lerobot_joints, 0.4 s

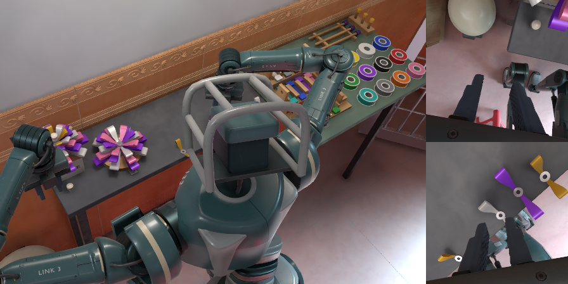R joints 128 64 -123 124 -76 82 -90, 365 -268 873, 0 1 -100, -58 -81 -1, 22. L joints 131 73 -109 123 -69 100 -133, 340 305 949, 1 0 -100, -6 -100 0, 35. Torso joints 254. Base. Camera -297 422 1943, 42 -44 -79, -61 -78 11
{"right_j1.pos": 128.0, "right_j2.pos": 64.4, "right_j3.pos": -123.2, "right_j4.pos": 124.1, "right_j5.pos": -75.7, "right_j6.pos": 82.4, "right_j7.pos": -90.2, "right_grip.pos": 20, "left_j1.pos": 130.8, "left_j2.pos": 72.9, "left_j3.pos": -109.1, "left_j4.pos": 123.3, "left_j5.pos": -69.4, "left_j6.pos": 100.0, "left_j7.pos": -132.9, "left_grip.pos": 32, "t1.pos": 254.3, "forward.pos": 0.0, "left.pos": 0.0, "turn_left.pos": 0.0}

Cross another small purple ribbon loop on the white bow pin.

{"right_j1.pos": 120.4, "right_j2.pos": 73.8, "right_j3.pos": -122.8, "right_j4.pos": 125.2, "right_j5.pos": -85.0, "right_j6.pos": 82.5, "right_j7.pos": -105.5, "right_grip.pos": 20, "left_j1.pos": 130.9, "left_j2.pos": 72.9, "left_j3.pos": -109.1, "left_j4.pos": 123.3, "left_j5.pos": -69.4, "left_j6.pos": 100.1, "left_j7.pos": -132.9, "left_grip.pos": 32, "t1.pos": 253.5, "forward.pos": -0.1, "left.pos": 0.0, "turn_left.pos": 0.0}
